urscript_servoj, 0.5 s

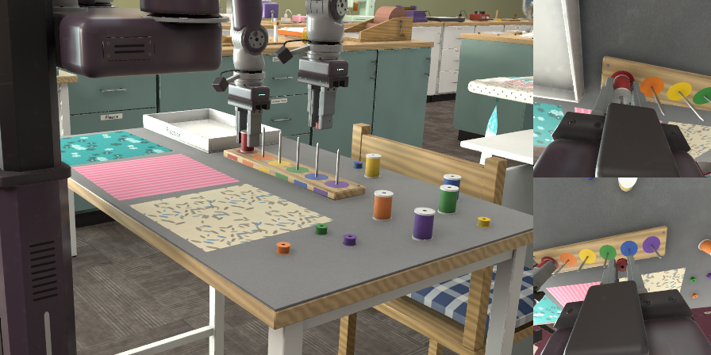R joints -14 30 42 88 0 20 15, 418 -101 122, 0 0 -100, -2 -100 0, 20. L joints -11 47 34 91 -1 7 11, 405 123 44, 0 0 -100, -1 -100 0, 31. Torso joints 811. Base. Camera -456 -1074 378, 58 76 -28, 80 -60 3
servoj([-0.2425, 0.5175, 0.7394, 1.5296, -0.0030, 0.3546, 0.2621]) # right
rq_move(201) # right
servoj([-0.1905, 0.8275, 0.5891, 1.5954, -0.0118, 0.1260, 0.1932]) # left
rq_move(170) # left
set_torso([0.811])
set_base([0.000, 0.000, 0.0000])

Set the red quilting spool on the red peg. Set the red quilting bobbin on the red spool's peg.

rq_move(209) # right
servoj([-0.1914, 0.8313, 0.5877, 1.5915, -0.0100, 0.1285, 0.1924]) # left
rq_move(129) # left
